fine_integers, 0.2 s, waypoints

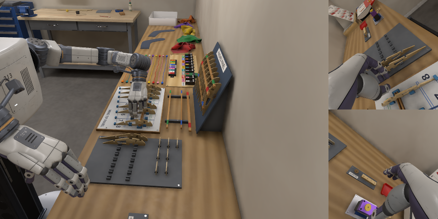R 450 -396 263, 0 -1 -100, 100 0 0, 96, tips 15 -12 123, 21 106 124, 4 106 125, -13 107 122, -28 104 102. L 510 124 86, 1 -6 -100, -1 100 -6, 10, tips 14 -34 124, 24 -59 126, 6 -59 125, -10 -41 66, -21 -40 59. Base. Camera 691 -707 646, -6 84 -54, 100 7 1
45016,-39616,26280,22163,22151,-57,9600,1495,-1203,12307,2112,10564,12424,395,10632,12533,-1254,10667,12163,-2812,10436,10223,50968,12412,8613,-114,31283,-876,981,1449,-3444,12443,2398,-5911,12556,628,-5939,12491,-977,-4069,6554,-2119,-3956,5912,0,0,0

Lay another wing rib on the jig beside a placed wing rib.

45074,-39572,26276,22225,22212,0,9600,1492,-1201,12307,2112,10562,12425,393,10631,12533,-1256,10666,12164,-2813,10435,10223,50643,3324,7971,-126,31264,-918,969,1455,-3472,12449,2399,-5782,12461,624,-5870,12489,-978,-3974,6650,-2180,-3960,5813,3,107,0
